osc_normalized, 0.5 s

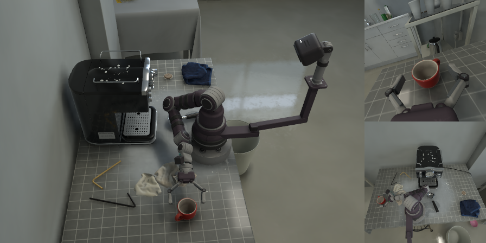R -272 108 55, -96 5 -29, 5 100 0, 92. Camera -843 165 1001, 70 -5 -71, -8 -100 0

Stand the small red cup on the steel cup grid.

[-0.005, 0.003, -0.004, 0.000, 0.000, 0.000, -0.13]
